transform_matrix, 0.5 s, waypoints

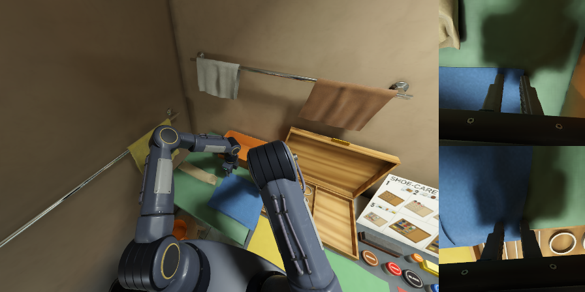R 480 -98 17, 0 0 -100, 97 -26 0, 21. L 543 91 16, -1 0 -100, 97 -26 -1, 21. Base. Head 15 45. Camera 53 22 736, 68 18 -71, 26 -97 0
right matrix: 0.256 0.967 0.000 0.480 0.967 -0.256 0.003 -0.098 0.003 -0.001 -1.000 0.017; gripper: 0.021
left matrix: 0.262 0.965 -0.007 0.543 0.965 -0.262 0.000 0.091 -0.002 -0.007 -1.000 0.016; gripper: 0.021
base: 0.000 0.000 0.000
head: 0.260 0.787

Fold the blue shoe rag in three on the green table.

right matrix: 0.257 0.966 0.000 0.480 0.966 -0.257 0.004 -0.097 0.004 -0.001 -1.000 0.010; gripper: 0.014
left matrix: 0.263 0.965 -0.004 0.542 0.965 -0.263 0.001 0.091 0.000 -0.004 -1.000 0.010; gripper: 0.014
head: 0.263 0.786
